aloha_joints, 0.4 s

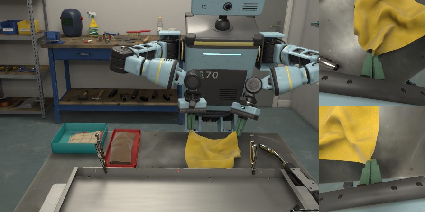R joints 116 39 -103 122 -93 80 73, 394 -146 84, -1 0 -100, 17 -98 0, 2. L joints 114 32 -110 129 -125 62 -116, 403 51 65, 32 -29 -90, -68 -73 -1, 2. Torso joints 446. Base. Camera 1638 -235 659, -93 -3 -36, -4 100 1
[1.995, 0.564, -1.924, 2.253, -2.175, 1.074, -2.026, 0.02, 2.018, 0.685, -1.802, 2.127, -1.622, 1.388, 1.266, 0.02, 0.446, 0.000, 0.000, 0.000]

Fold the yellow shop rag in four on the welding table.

[2.139, 0.551, -1.864, 2.182, -1.866, 1.098, -2.193, 0.00, 2.084, 0.677, -1.742, 2.040, -1.522, 1.453, 1.180, 0.04, 0.446, 0.000, 0.000, 0.000]
